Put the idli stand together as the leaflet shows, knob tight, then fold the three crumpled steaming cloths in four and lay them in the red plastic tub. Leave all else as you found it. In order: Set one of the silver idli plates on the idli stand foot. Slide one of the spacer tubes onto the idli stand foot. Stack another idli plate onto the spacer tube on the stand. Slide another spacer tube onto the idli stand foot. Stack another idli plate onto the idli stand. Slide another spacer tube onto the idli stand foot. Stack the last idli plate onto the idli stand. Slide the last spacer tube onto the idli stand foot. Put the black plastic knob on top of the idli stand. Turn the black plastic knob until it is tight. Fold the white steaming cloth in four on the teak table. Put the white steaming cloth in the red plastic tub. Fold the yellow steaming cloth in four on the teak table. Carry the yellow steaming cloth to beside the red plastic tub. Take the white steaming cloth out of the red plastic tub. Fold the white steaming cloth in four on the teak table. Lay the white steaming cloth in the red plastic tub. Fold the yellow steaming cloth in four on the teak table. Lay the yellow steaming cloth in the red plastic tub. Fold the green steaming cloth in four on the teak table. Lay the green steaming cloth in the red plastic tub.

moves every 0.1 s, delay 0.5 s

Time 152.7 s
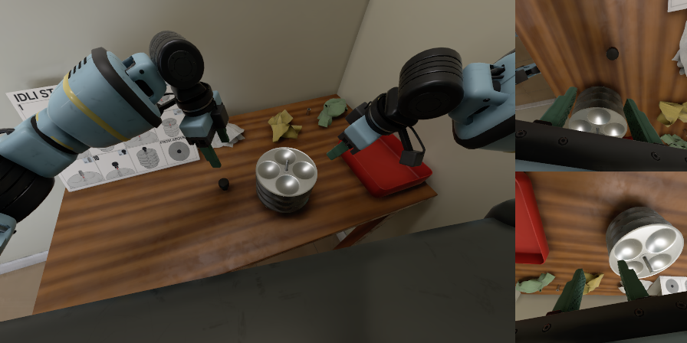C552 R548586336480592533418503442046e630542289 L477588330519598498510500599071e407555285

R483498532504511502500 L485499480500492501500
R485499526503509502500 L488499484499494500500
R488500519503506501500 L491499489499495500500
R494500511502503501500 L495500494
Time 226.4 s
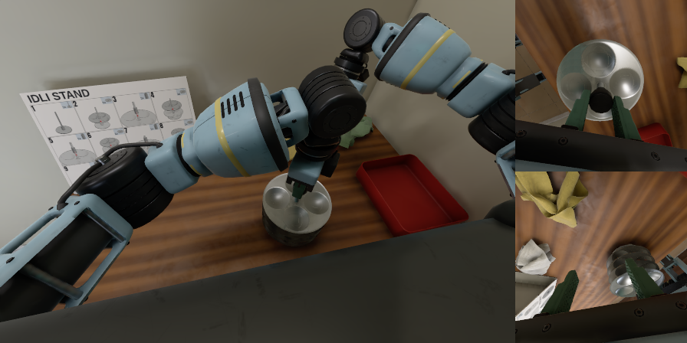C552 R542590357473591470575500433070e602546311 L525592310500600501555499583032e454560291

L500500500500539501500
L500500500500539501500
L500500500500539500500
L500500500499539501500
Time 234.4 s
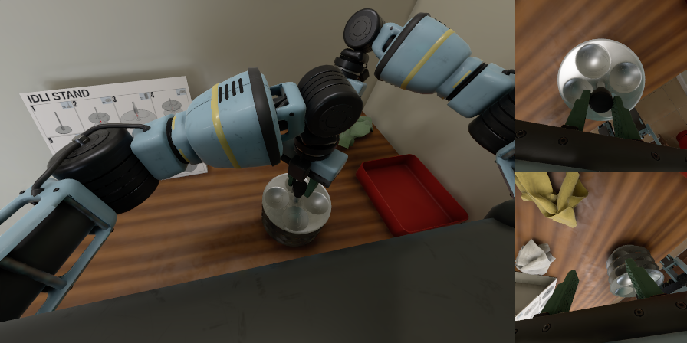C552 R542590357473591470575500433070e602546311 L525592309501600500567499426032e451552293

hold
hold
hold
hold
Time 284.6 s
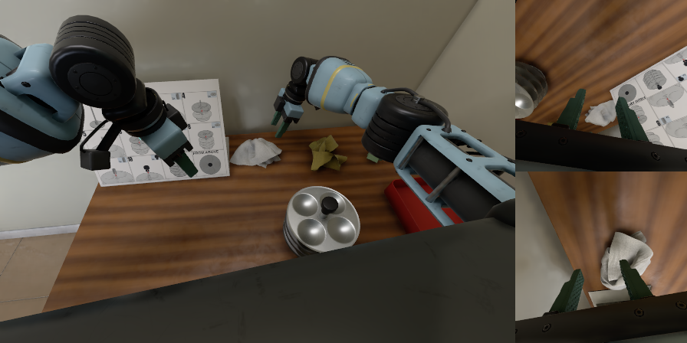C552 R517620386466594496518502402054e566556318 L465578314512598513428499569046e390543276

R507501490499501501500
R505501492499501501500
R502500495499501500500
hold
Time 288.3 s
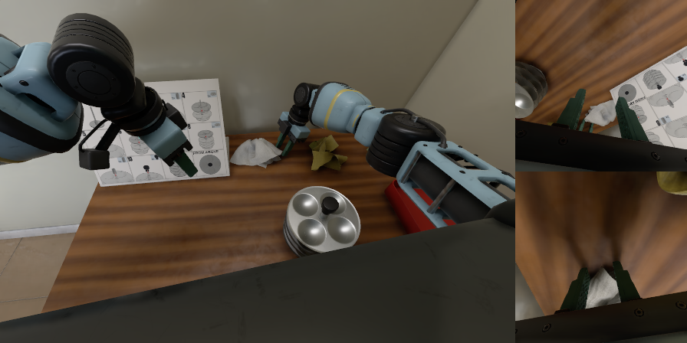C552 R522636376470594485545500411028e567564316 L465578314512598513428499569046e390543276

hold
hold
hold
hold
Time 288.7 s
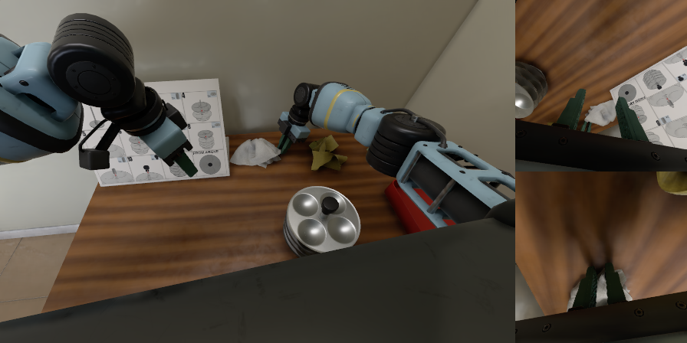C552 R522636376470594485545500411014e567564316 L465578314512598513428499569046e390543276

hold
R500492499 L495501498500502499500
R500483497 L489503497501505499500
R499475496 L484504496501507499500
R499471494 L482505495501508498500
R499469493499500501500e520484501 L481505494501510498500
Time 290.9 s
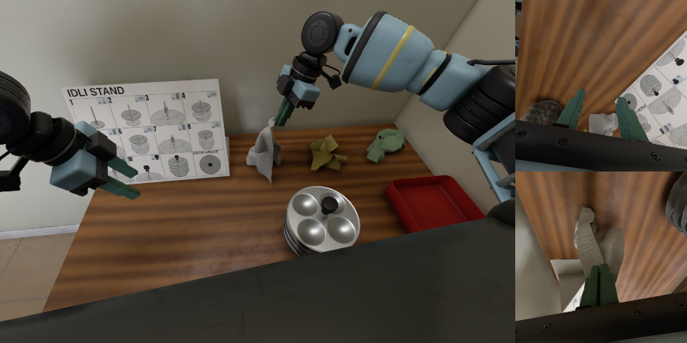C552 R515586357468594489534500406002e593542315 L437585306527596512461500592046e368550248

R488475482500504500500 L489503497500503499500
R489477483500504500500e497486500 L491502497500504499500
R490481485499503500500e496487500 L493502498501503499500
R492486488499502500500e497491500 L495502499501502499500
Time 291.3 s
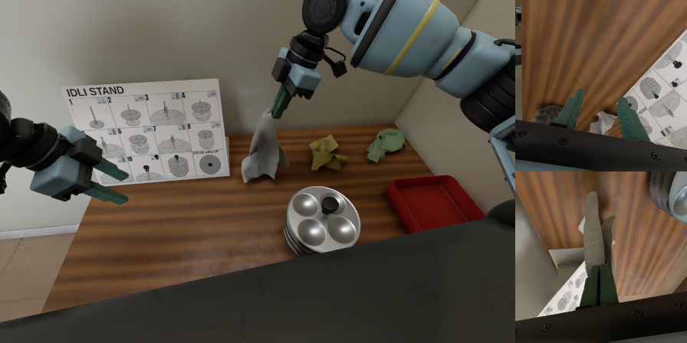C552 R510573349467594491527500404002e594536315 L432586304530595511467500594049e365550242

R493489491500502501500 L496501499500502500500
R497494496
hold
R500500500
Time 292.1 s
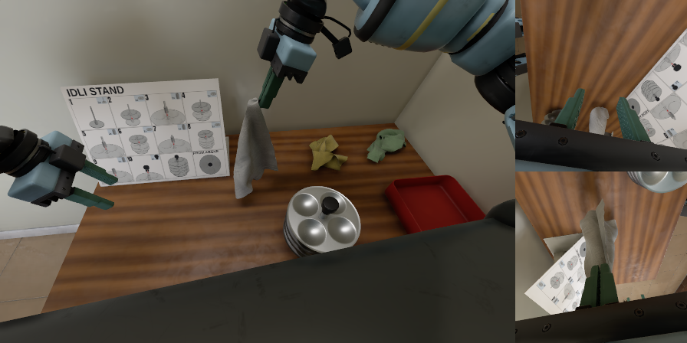C552 R504560339466594493520500402002e592529315 L427587302533594509473500596049e364550237

hold
hold
hold
hold
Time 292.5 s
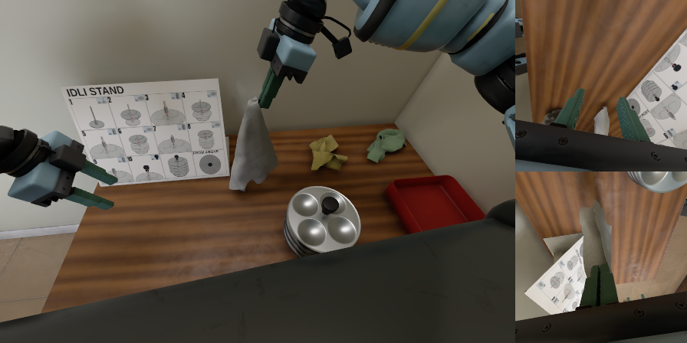C552 R504560339466594493520500402002e592529315 L427587302533594509473500596049e364550237

hold
hold
hold
hold
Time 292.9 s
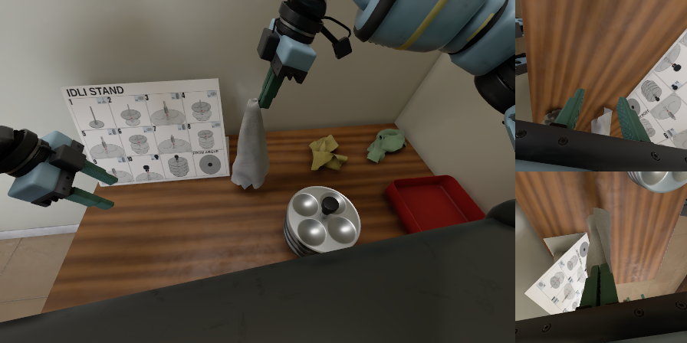C552 R504560339466594493520500402002e592529315 L427587302533594509473500596049e364550237

hold
hold
hold
hold
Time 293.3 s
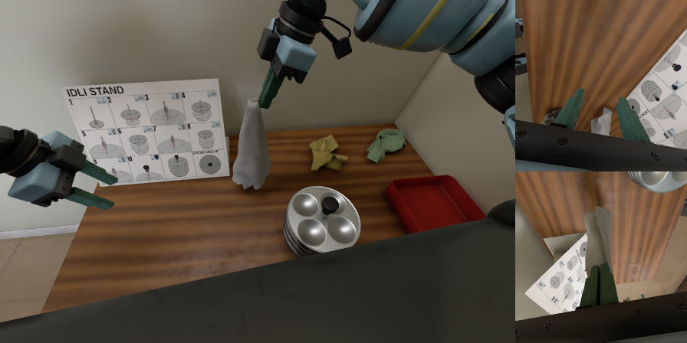C552 R504560339466594493520500402002e592529315 L427587302533594509473500596049e364550237

hold
hold
hold
hold
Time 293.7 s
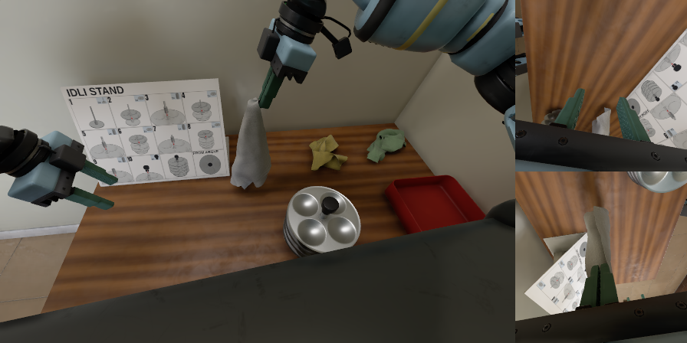C552 R504560339466594493520500402002e592529315 L427587302533594509473500596049e364550237

hold
hold
hold
hold
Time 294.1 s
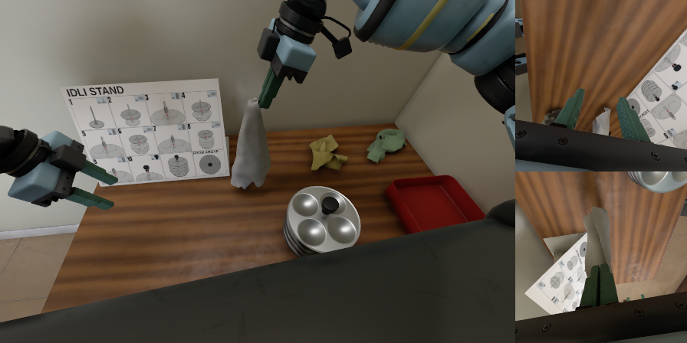C552 R504560339466594493520500402002e592529315 L427587302533594509473500596049e364550237

hold
hold
hold
hold
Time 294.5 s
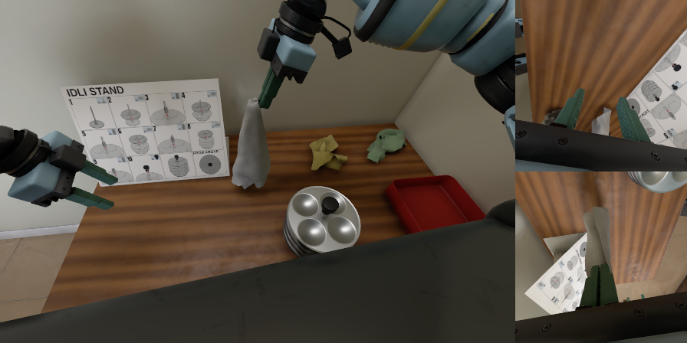C552 R504560339466594493520500402002e592529315 L427587302533594509473500596049e364550237

hold
hold
hold
hold
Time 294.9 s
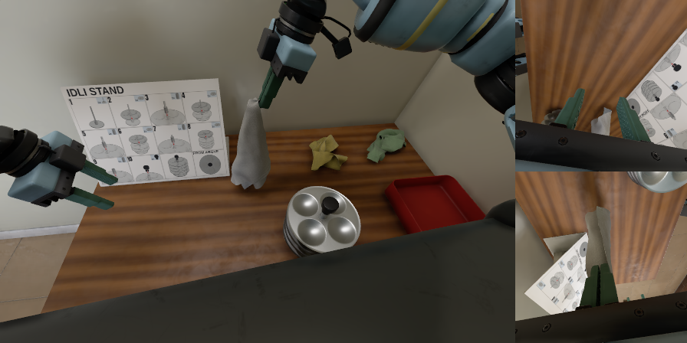C552 R504560339466594493520500402002e592529315 L427587302533594509473500596049e364550237

hold
hold
hold
hold
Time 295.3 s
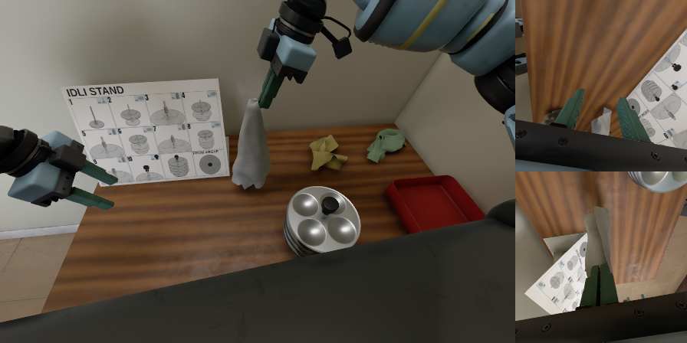C552 R504560339466594493520500402002e592529315 L427587302533594509473500596049e364550237

hold
hold
hold
hold
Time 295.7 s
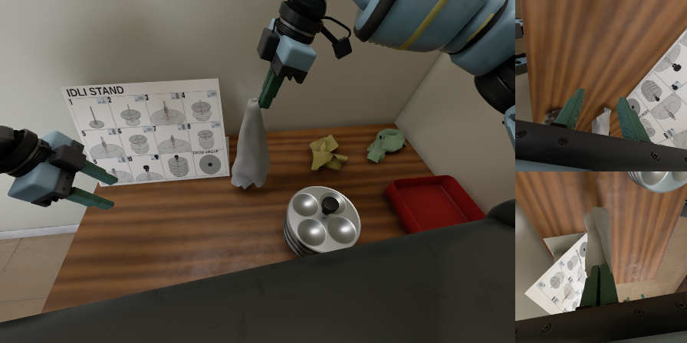C552 R504560339466594493520500402002e592529315 L427587302533594509473500596049e364550237

B500502500
B499506499
B498511497
L498501499 B497516496
B497521496
B496525496
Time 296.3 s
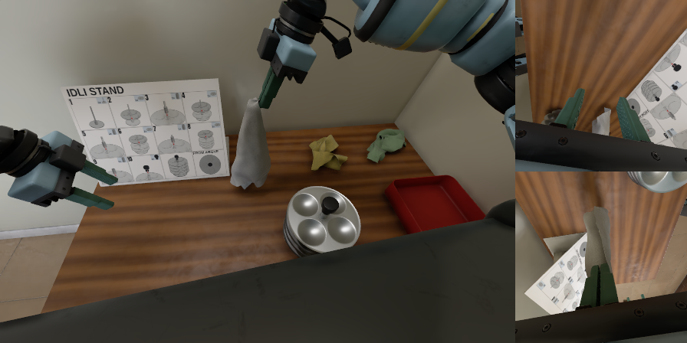C552 R504560339466594493520500402002e592529315 L427587302533594509473500596049e363550237

B495528495
B495530494
B495532493
B495534492
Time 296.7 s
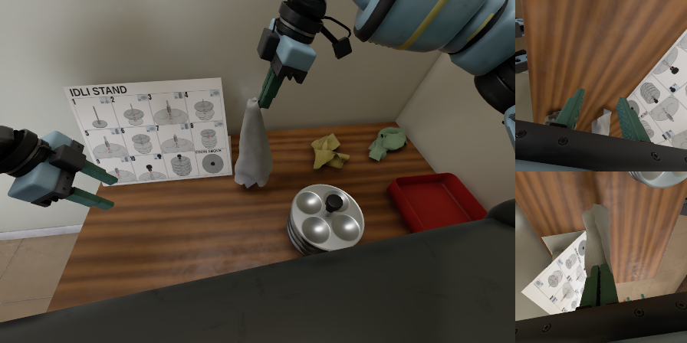C552 R504560339466594493520500402002e591529314 L427588302533594509473500596049e362550237

B494536492
B494537493
B494536493
B494535493
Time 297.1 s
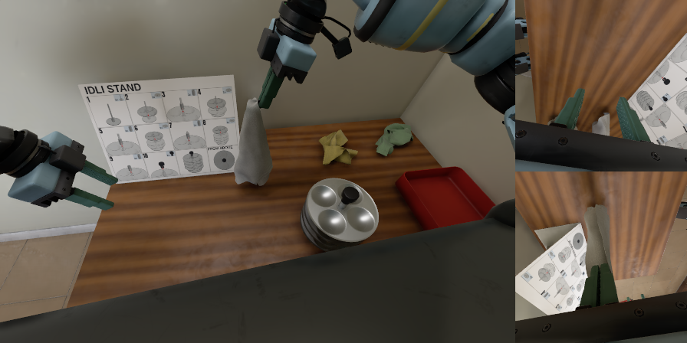C552 R504560339466594493520500402002e590529314 L427588302533594509473500596049e362550237

B495535493
B495533493
B495529494
B496526495
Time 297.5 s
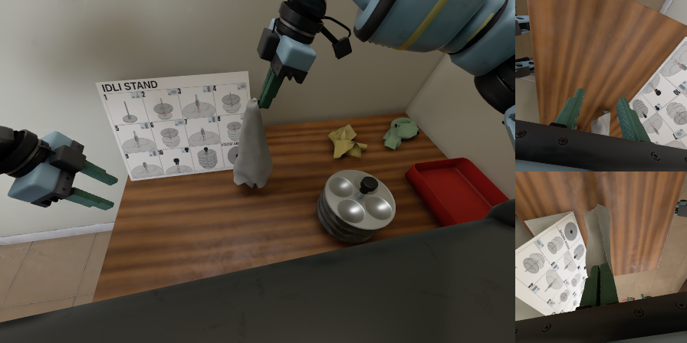C552 R504560339466594493520500402002e591529314 L427588302533594509473500596049e362550237

B496523495
B497519496
B498514497
B498509498
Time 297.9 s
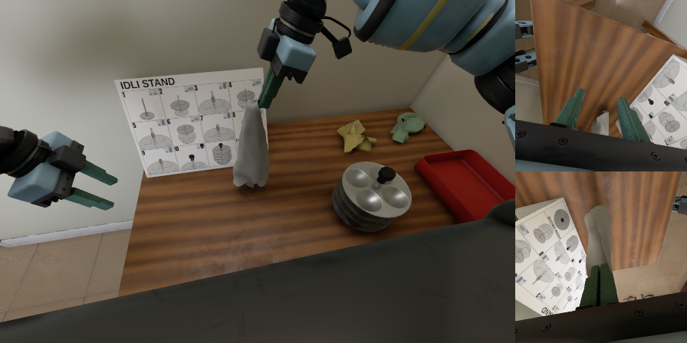C552 R504560339466594493520500402002e591529314 L427588302533594509473500596049e363550237

B499504499
hold
hold
hold
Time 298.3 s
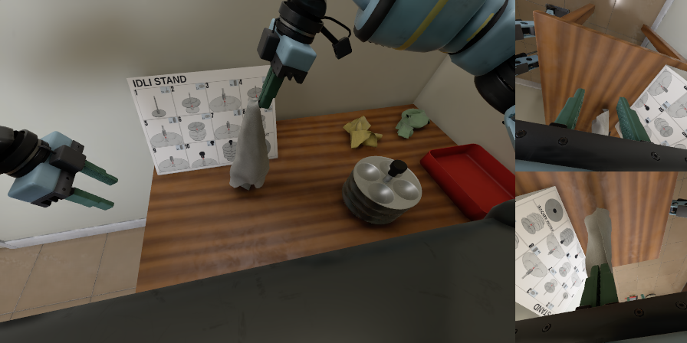C552 R504560339466594493520500402002e592529315 L427588302533594509473500596049e363550237

R500500500
hold
hold
hold
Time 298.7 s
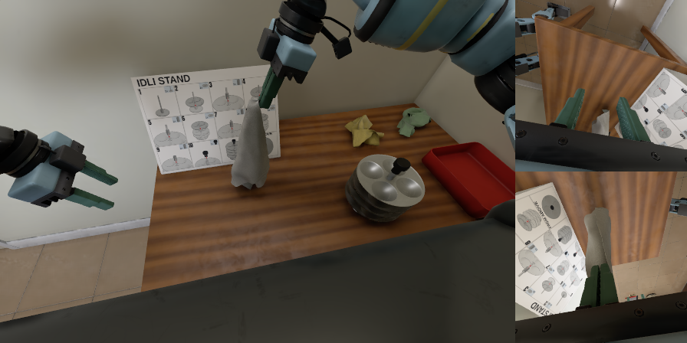C552 R504560339466594493520500402002e592529315 L427588302533594509473500596049e364550237

hold
hold
hold
hold
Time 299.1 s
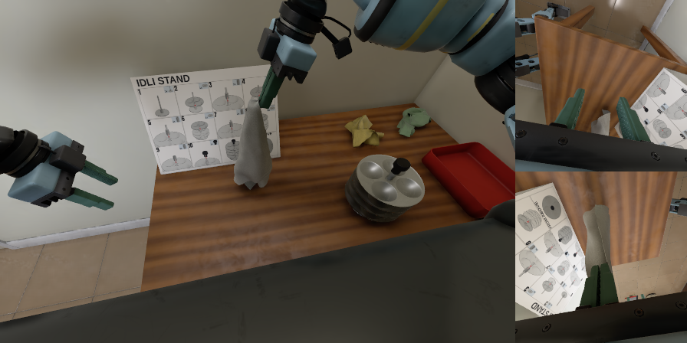C552 R504560339466594493520500402002e592529315 L427588302533594509473500596049e364550237

hold
hold
hold
hold
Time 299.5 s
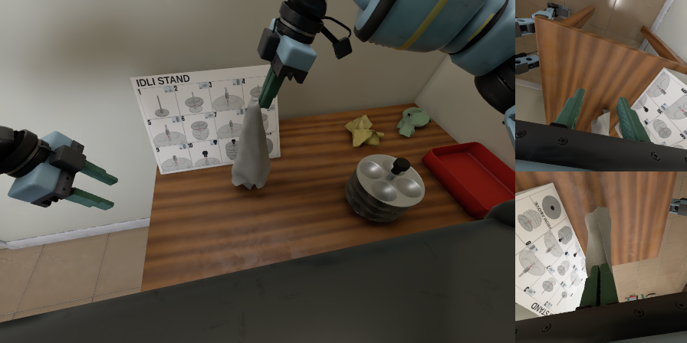C552 R504560339466594493520500402002e592529315 L427588302533594509473500596049e364550237

hold
hold
R500499500500497500500 L507501504501500497500
R500497500500493500500 L514502508502499494497
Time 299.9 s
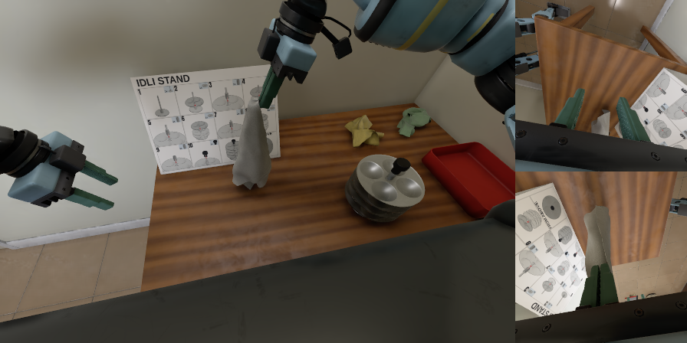C552 R504560339466594493520500402002e592529315 L427588302533594509473500596049e364550237

R500496500500491500500 L519503511503499491500
R499496499500489500500 L523504513504499489500
R499496499500487500500 L526504514504498488500
R500495499500487500500 L528504515504498487495
R500495500500487500500 L528504516505498487500
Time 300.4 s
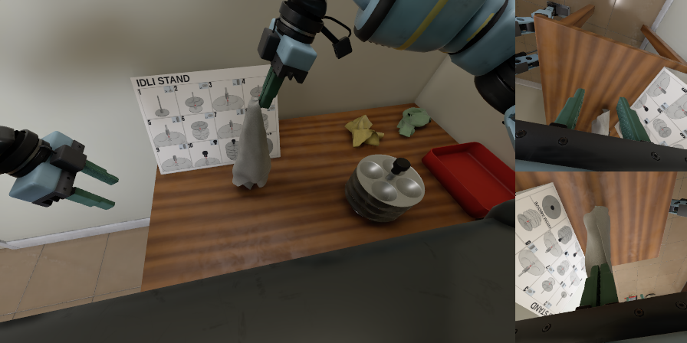C552 R504560339466594492523500403002e591529315 L429588303535593510473500596049e364551238

R500495499500486499500 L527504516505498487500
R500495499500486499500 L527504515504498487500
R500495500501487500500 L527504515504498487495e507513507
R500495500500487500500 L527503515505498487500
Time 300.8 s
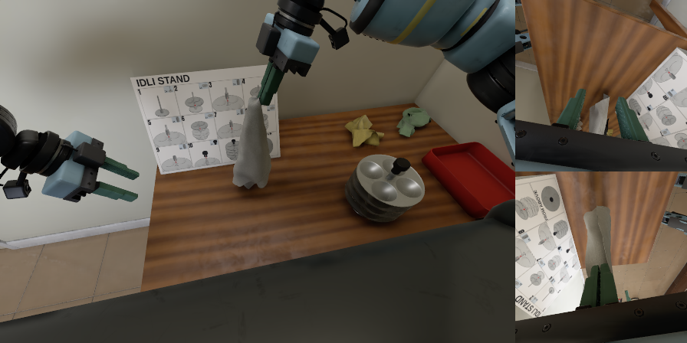C552 R504558339468594486540500408002e589529316 L440590309550585516471499596041e366556241

R500494500500487500500 L527503515505499487500
R500495500500487500500e492495501 L526503515504499487500
R500495500500487500500 L526503515504498487495
R501495499500488500500 L523503513504498489500
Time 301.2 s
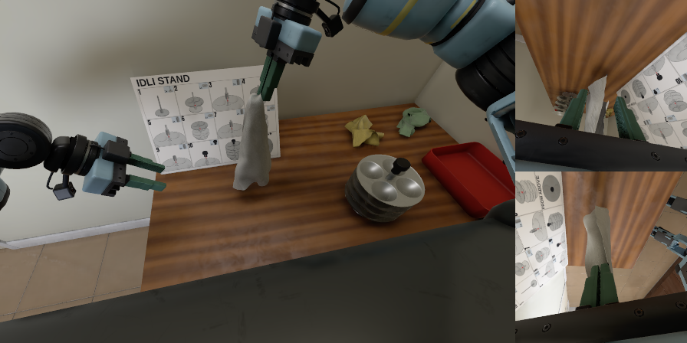C552 R504555339472594480558500419002e585528317 L452591316565572523468499595036e369562244

R500496499501489500500 L520502511504498490500
R500497500501492500500 L516502509503499492500
R500498500500495500500 L511501507502499494500
R500499500500497500500 L506500504
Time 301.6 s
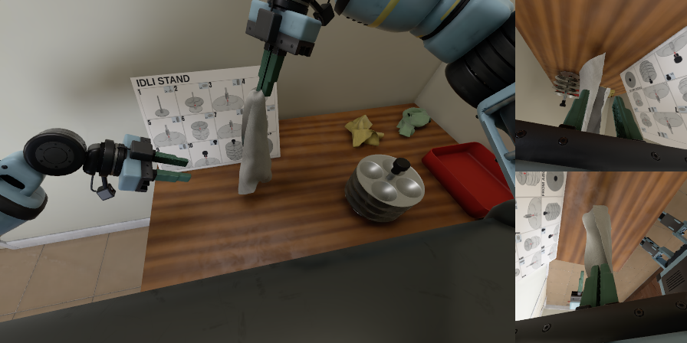C552 R504553339477594475573500432002e581526317 L464593323577557528466500594031e374571248

hold
hold
hold
hold
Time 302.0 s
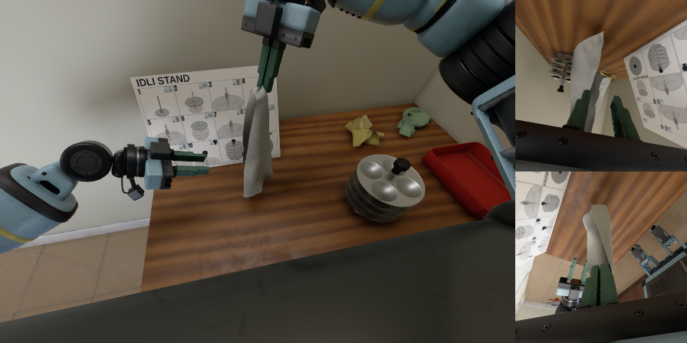C552 R504551338480594472582500443002e578526318 L472594328584544533464500593031e379577250

hold
hold
hold
hold
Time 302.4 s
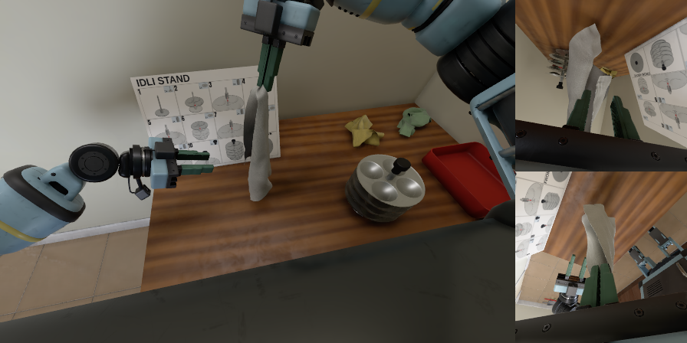C552 R504551338481594472583500445002e578526318 L473594328584542533463500593031e379577250

hold
hold
hold
hold
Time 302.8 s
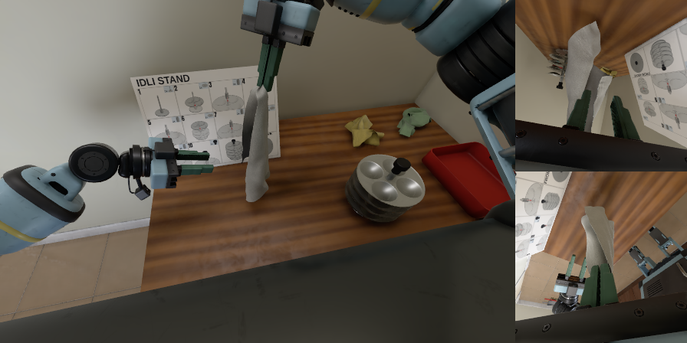C552 R504551338481594472583500445002e578526318 L473594328584542533463500593031e379577250

hold
hold
hold
hold
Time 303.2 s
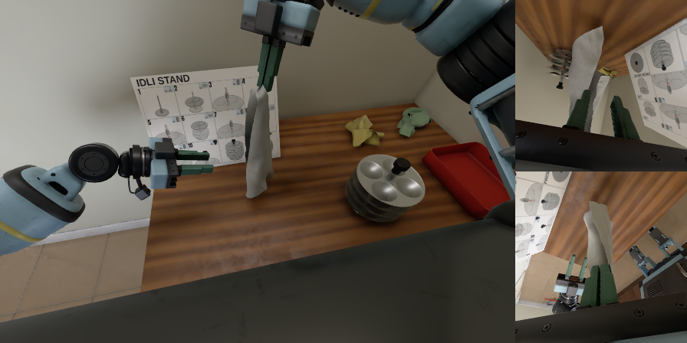C552 R504551338481594472583500445002e578526318 L473594328584542533463500593031e379577250

hold
hold
hold
hold
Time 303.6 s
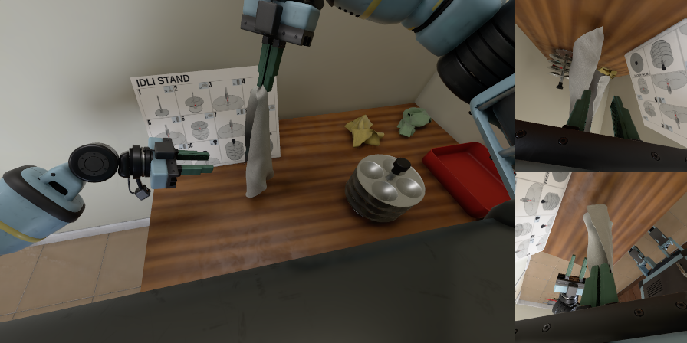C552 R504551338481594472583500445002e578526318 L473594328584542533463500593031e379577250

hold
hold
hold
hold
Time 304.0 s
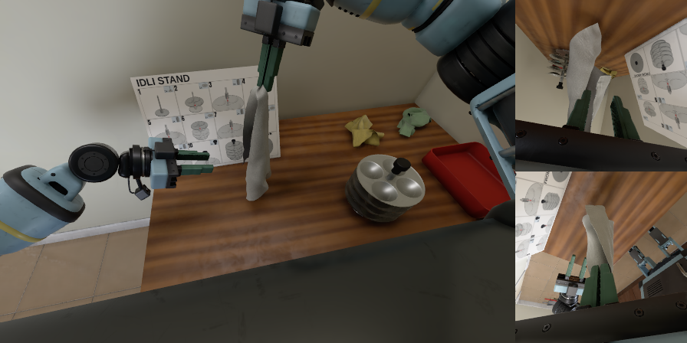C552 R504551338481594472583500445002e578526318 L473594328584542533463500593031e379577250

hold
hold
hold
hold
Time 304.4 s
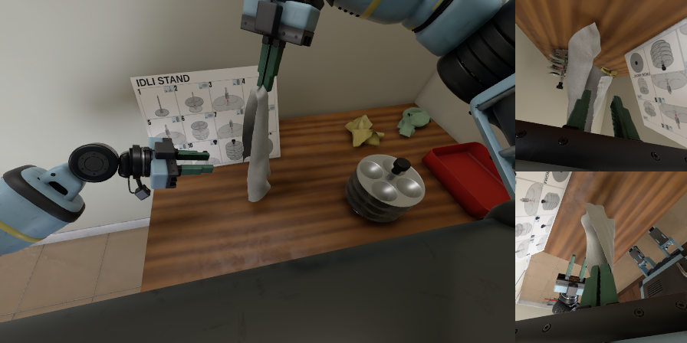C552 R504551338481594472583500445002e578526318 L473594328584542533463500593031e379577250

hold
hold
hold
hold
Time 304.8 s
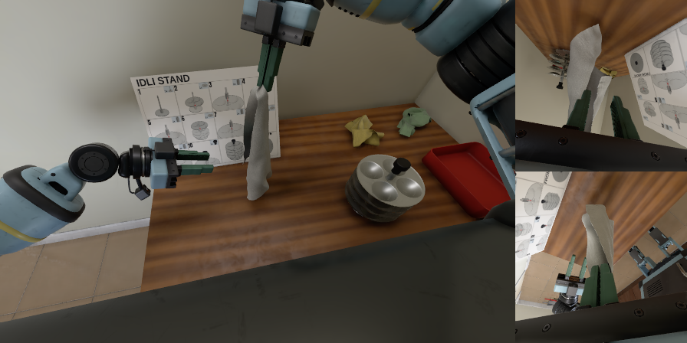C552 R504551338481594472583500445002e578526318 L473594328584542533463500593031e379577250

hold
hold
hold
hold
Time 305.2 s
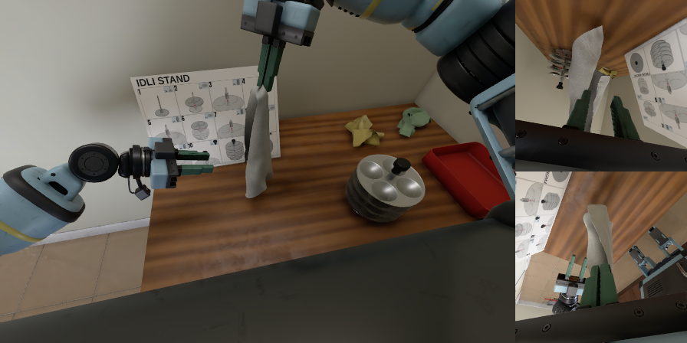C552 R504551338481594472583500445002e578526318 L473594328584542533463500593031e379577250

hold
hold
hold
hold
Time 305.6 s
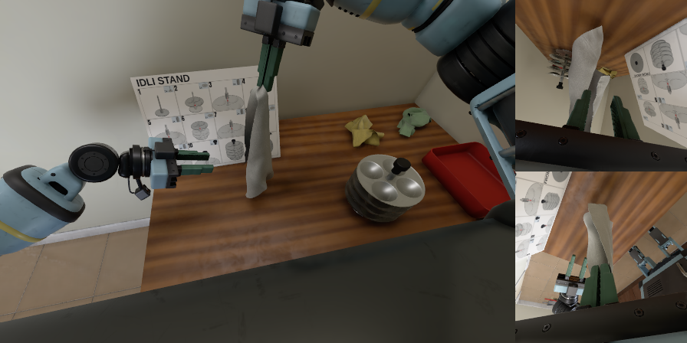C552 R504551338481594472583500445002e578526318 L473594328584542533463500593031e379577250

hold
hold
hold
hold
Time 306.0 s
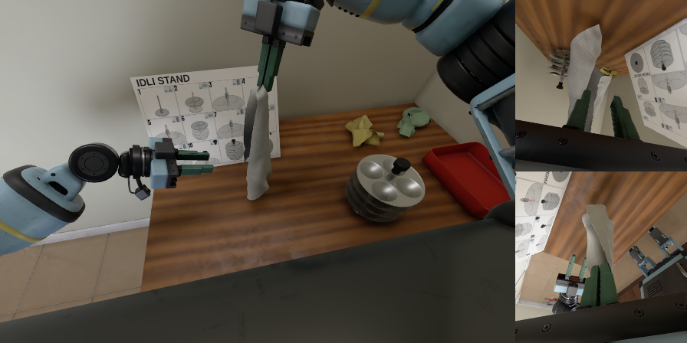C552 R504551338481594472583500445002e578526318 L473594328584542533463500593031e379577250

hold
hold
hold
hold
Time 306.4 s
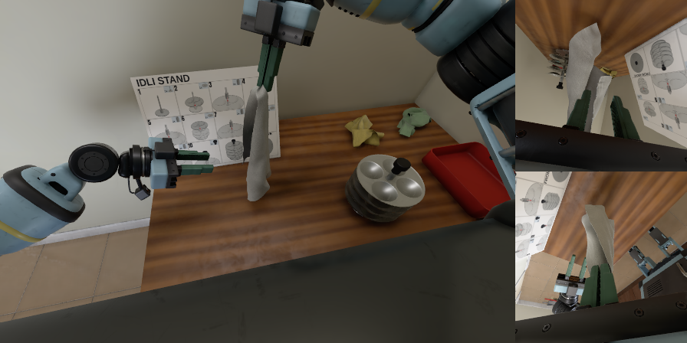C552 R504551338481594472583500445002e578526318 L473594328584542533463500593031e379577250

hold
hold
hold
hold
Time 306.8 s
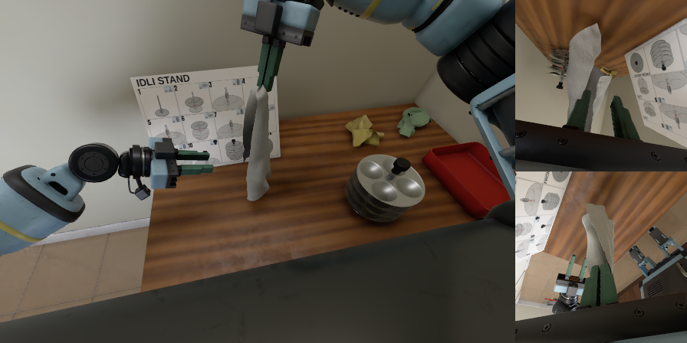C552 R504551338481594472583500445002e578526318 L473594328584542533463500593031e379577250

hold
hold
hold
L505503502501498498500
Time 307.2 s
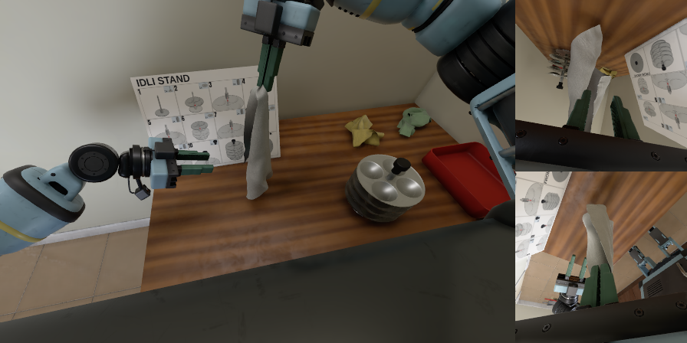C552 R504551338481594472583500445002e578526318 L473594328584542533463500593031e379577250

L510506505502496497500
L515509507502494496500e507507503
L519510510503492495497
L521511511503491494500
L521510511502491495500
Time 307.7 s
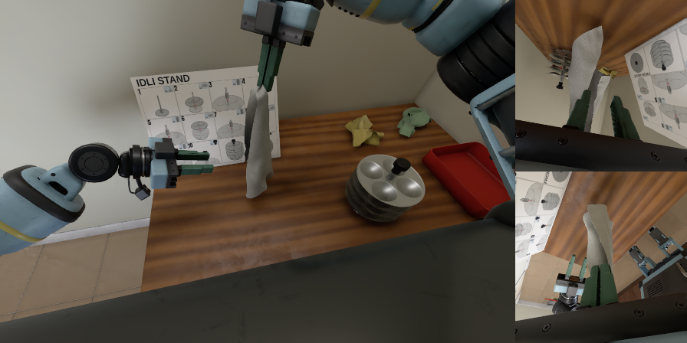C552 R504551338481594472583500445002e578526318 L473594329584542534463500593031e379578250

L521508510502495497500
L521508509
L521508511
L520507511
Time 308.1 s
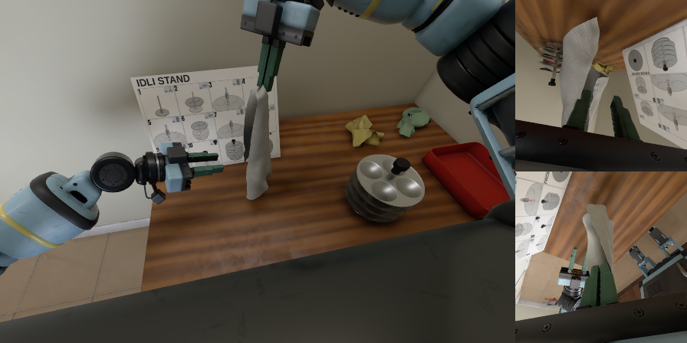C552 R504551338481594472583500445002e578526318 L480598332583535544454499589028e384583252

L516505508
L510503505
L505502503
hold
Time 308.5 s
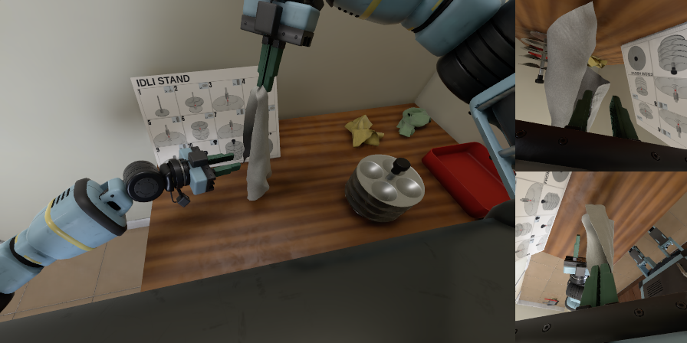C552 R504551338481594472583500445002e578526318 L490602337581531549448500586028e392588256

hold
hold
L499500500500500500491
hold
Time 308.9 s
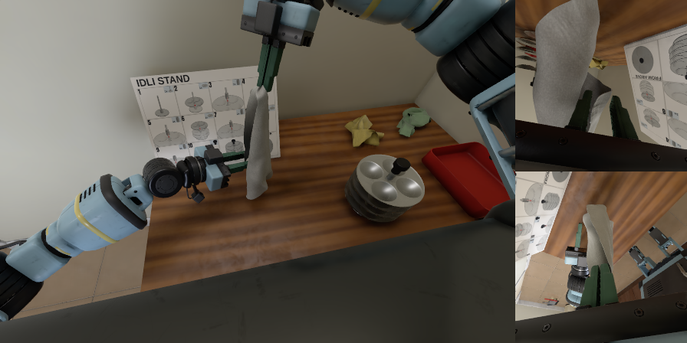C552 R504551338481594472583500445002e578526318 L496604340581531549448500586028e396589259

L500500500
hold
L500500500500500500491
hold
L500500500
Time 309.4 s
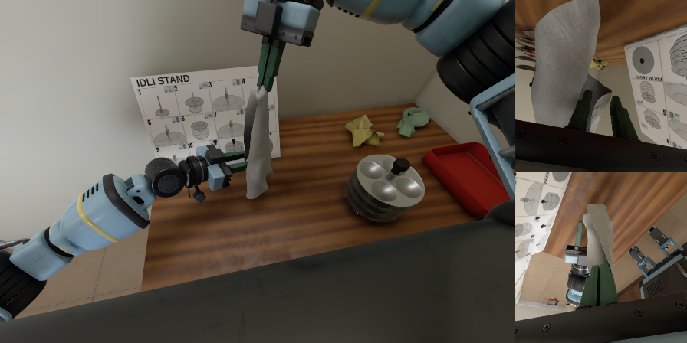C552 R504551338481594472583500445002e578526318 L496604340581531549448500585019e396589259

hold
L500500500500500500495
L500500500500500500495
hold
